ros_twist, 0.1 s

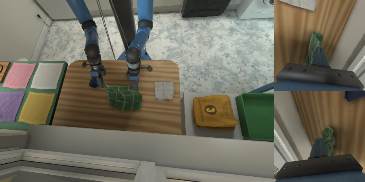R 551 -62 320, 58 -1 -81, -81 4 -58, 2. L 556 162 310, 47 -2 -88, 88 4 47, 2. Base. Camera 812 276 1028, -31 -14 -94, -8 99 -12

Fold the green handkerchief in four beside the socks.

right_twist: {linear: {x: -0.098, y: 0.004, z: -0.084}, angular: {x: -0.03, y: 0.03, z: 0.02}}
right_gripper: {position: 0.005}
left_twist: {linear: {x: -0.088, y: 0.001, z: -0.085}, angular: {x: -0.01, y: 0.16, z: -0.03}}
left_gripper: {position: 0.003}
cmd_vel: {linear: {x: 0.000, y: 0.000}, angular: {z: 0.00}}
